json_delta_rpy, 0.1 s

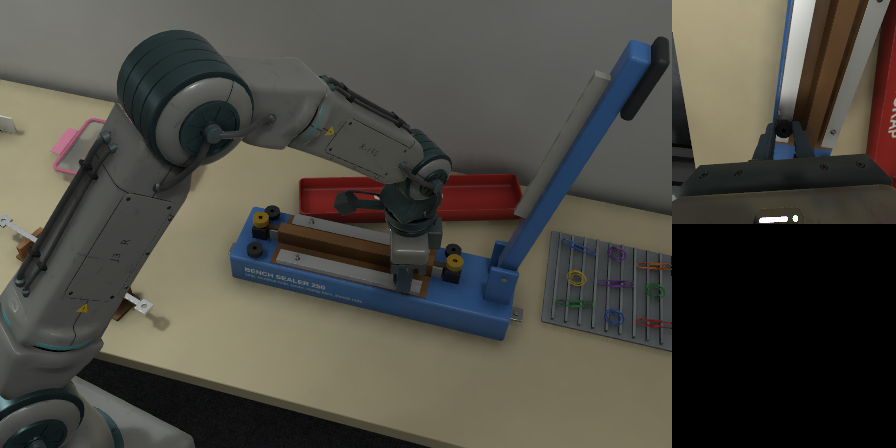R 512 -263 82, 1 -1 -100, 90 43 0, 24. Base. Camera -138 -466 951, 60 29 -75, 45 -89 2

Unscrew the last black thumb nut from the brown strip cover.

{"arm": {"position": {"x": 0.0, "y": -0.3, "z": 0.0}, "rotation": {"roll": 0.0, "pitch": 0.0, "yaw": 12.0}, "grip": 0.00}}
